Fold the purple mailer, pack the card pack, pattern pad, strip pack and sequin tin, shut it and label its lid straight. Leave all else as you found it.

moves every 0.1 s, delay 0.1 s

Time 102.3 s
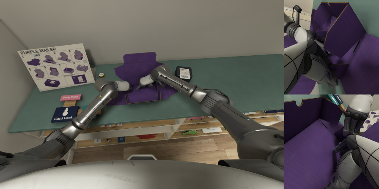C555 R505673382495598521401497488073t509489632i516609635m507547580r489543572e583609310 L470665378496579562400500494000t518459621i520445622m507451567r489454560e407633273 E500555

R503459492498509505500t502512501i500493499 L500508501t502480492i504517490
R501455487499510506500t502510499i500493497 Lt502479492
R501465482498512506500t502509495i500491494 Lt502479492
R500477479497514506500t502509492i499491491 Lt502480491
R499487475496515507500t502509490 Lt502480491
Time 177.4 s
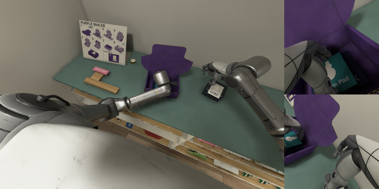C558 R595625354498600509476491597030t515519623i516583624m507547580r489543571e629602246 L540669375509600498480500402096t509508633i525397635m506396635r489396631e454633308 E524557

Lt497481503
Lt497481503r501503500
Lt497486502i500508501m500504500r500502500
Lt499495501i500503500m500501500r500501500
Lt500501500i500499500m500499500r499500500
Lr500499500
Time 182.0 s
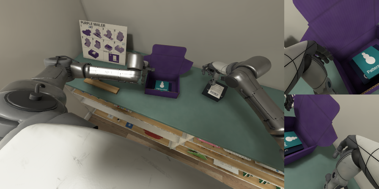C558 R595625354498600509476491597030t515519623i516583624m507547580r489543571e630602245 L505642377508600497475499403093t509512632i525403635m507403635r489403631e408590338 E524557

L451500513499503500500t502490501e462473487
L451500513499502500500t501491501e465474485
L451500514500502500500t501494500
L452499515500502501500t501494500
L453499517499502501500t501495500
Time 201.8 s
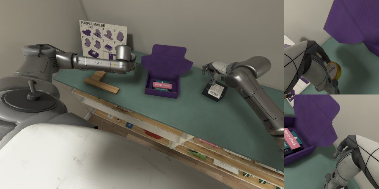C558 R595625354498600509476491597030t515519623i516583624m507547580r489543571e630602245 L481644396486599506468501405029t514481624i517421624m507451567r489454560e398576339 E524557

L531502459e519518505
L543503471e534521512
L551503480e544522515
L552502483e548520514
L552502484e550518512
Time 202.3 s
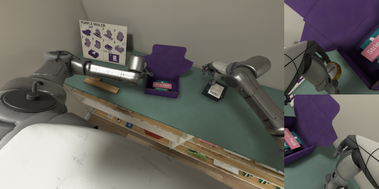C558 R595625355498600509476491597030t515519623i516583624m507547580r489543571e630602246 L502645379485599505468500405029t514481624i517421624m507451567r489454560e410585341 E524557

L551502487e551516509
L548503490e549513507
L544504495e545510505
L540505500e541507503
L537507503
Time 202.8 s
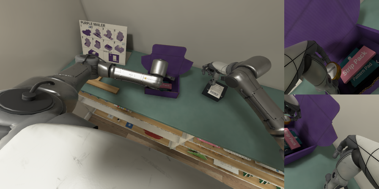C558 R595625354498600509476491597030t515519623i516583624m507547580r489543571e629601246 L528648374485599505468500405029t514481624i517421624m507451567r489454560e436593346 E524557

L528515502
L515526501
L504530500
L499525499
L497518499e501506496
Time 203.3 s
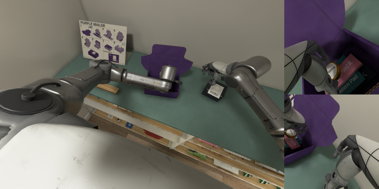C558 R595625354498600509476491597030t515519623i516583624m507547580r489543571e629602245 L539660375485599505468499405029t514481624i517421624m507451567r489454560e449599343 E524557

L498512499
L499507500
hold
hold
hold
Lt501494499i501506499
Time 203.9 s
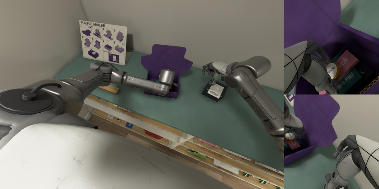C558 R595625354498600509476491597030t515519623i516583624m507547580r489543571e629602245 L539665375485599505467500405029t514481624i517421624m507451567r489454560e449601342 E524557

Lt500501500i500501500
Lt500501501i500499500
hold
Lt500500501
Li500499500
Lt498506506i499495502m500500501r500500501
Lt498509507i500489507m500501506r500502505
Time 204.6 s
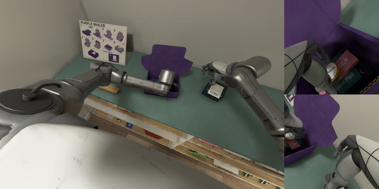C558 R595625354498600509476491597030t515519623i516583624m507547580r489543571e629602245 L539665375485599505468500405032t514484625i517418624m507451567r489454560e449601342 E524557

Lt499506505i500492506m500502508r500501506
Lt500499499i500497503m500502508r500501506
Lm500500506r500501506
Li500501500m500499504
L499497499m500499503r500501503
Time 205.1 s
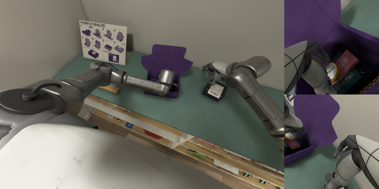C558 R595625354498600509476491597030t515519623i516583624m507547580r489543571e629602245 L539665375485599505468500405040t513488630i516410630m507453578r489456569e449601342 E524557

L499492499
L499485499
L500478499
L500472500
L499469500e500485509
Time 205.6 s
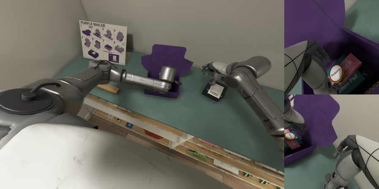C558 R595625354498600509476491597030t515519623i516583624m507547580r489543571e629602245 L539657375486599505467500405040t513488629i516410630m507453580r489457571e448599343 E524557

L499476499e501487508
L499488499
hold
hold
hold
R499497504499502503500t501505500i501497500 L495489487t501497497i500504497
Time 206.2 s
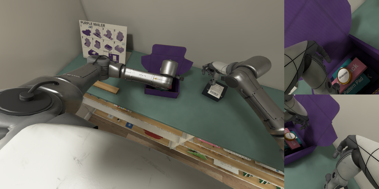C558 R595625354498600509476491597030t515519623i516583624m507547580r489543571e629601245 L538649375485599505468500405040t513488629i516410630m507453580r489457571e448595346 E524557

R499495509499505507500i501495500 L488480477t502494493i500507493
R498494510500506508500 L472478484500503498500t502491494i501509494
R498494510500507508500t500501499i500498499 L457480496500507496500t501493498i500501500e448486501
R498494511500507508500t500506498i500494498m500500498r500500498 L449482503500508496500t499498502i500502501m500500499e439480498
R498495511500506508500t500500499i500499500m499500500r499500500 L447483506500507496500t499505502i500503499m500501500e438479493
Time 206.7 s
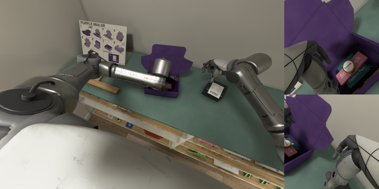C558 R594623359487599508486490598022t515524622i517578624m507547580r489543571e627602249 L527641369489599506463502407027t515479623i517419625m507453580r489457571e434592346 E524557

R499495510500506507500t500503500i501496500m499500500r500500499 L449483507500507496500t500502498i500502497e438476489
R499495510500507508500t500498501i500502501m500500502r500500501 L450483507500507496500t500498497i500501498m500500501e439472485
R499495510500507508500m500500501 L450483506500507496500t501496498i500503500e441470480
R500496509500506508500 L450483507499507496500t501496499e444465477
R500495509500506508500 L454481512499508495500i500502500e450460476
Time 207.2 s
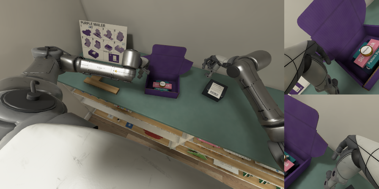C558 R593621365473596510500489599020t516525622i518576623m507547580r489543571e624604252 L500632373498600508450506413026t515480622i517421623m507453580r489457571e400578339 E524557

R499495510500506507500 L460480516500508494500t500497500e459459477
R500496510499507507500 L474484516498501491500t500498500i501503499m500500499
R500496510499507508500 L488489514495493488500t500495499i501507498m500500497r500499497
R501495510500506508500 L497492513494489487500t500499500i500501500m500500499r500500501
R501495509500506508500 L500492513495488487500i499497501m500500501r500500501
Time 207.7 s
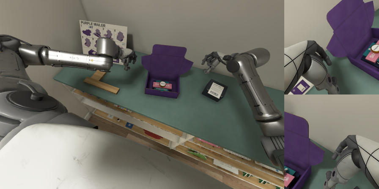C558 R593618372460591513513492599021t515525622i517577624m506547580r489543571e621605257 L484623382513599504448510415019t516475622i518426623m507453579r489456570e381561329 E524557

R500496509500507508500 L502492513495489487500
R499495509500507508500 L504492514494489487500
R499496509500506508500 L506493515494489487500
R499497509500506508500 L508493517495489488500
R499498508500507507500 L508493517495488488500
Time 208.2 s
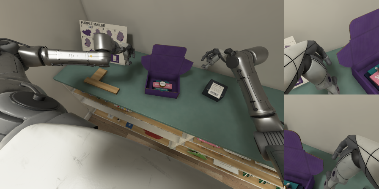C558 R592616378448584518526495596021t515525622i517577624m506547580r489543571e617606260 L486619390537593497470510405020t516475622i517424624m507453580r489456571e380565327 E524557

R498498507500506507500 L508492515495488487500
R497499506500506507500 L508493514495489487500
R497501506500506507500 L509494514495489488500
R495504506500504505500 L510498512495489488500
R493506506500502503500 L512502511496490489500e512522503
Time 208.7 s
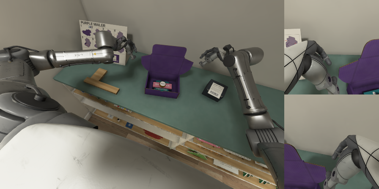C558 R590616383440576524537500593021t515525622i517577624m506547580r489543571e612609263 L492616399558581498492503400020t516475622i517424624m507453580r489456571e384573328 E524557

R491508506 L516508507498494493500e516521506
R492508505 L518512504e519521507
R495504502 L512508501e514514505
L505502499
R500499498
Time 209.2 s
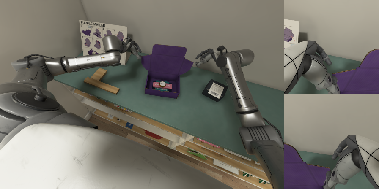C558 R586620386438574525539502592021t515525622i517577624m506547580r489543571e608610265 L499620403567574500502499400020t516475622i517424624m507453580r489456571e390583329 E524557

hold
hold
hold
hold
L501498499
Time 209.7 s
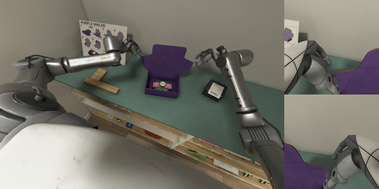C558 R586620387438574525539501592021t515525622i517577624m506547580r489543571e608610265 L499620404567574501502499400020t516475622i517424624m507453580r489456571e390583329 E524557

hold
L501499498
L501499498
hold
Re508493500
Re521483498
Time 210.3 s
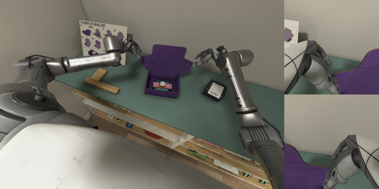C558 R586620387438574525539501592021t515525622i517577624m506547580r489543571e608610265 L499620404567574501502499400020t516475622i517424624m507453580r489456571e390583329 E524557

Re528476497
Re529472498
Re527469499
Re524467501
Re519470502
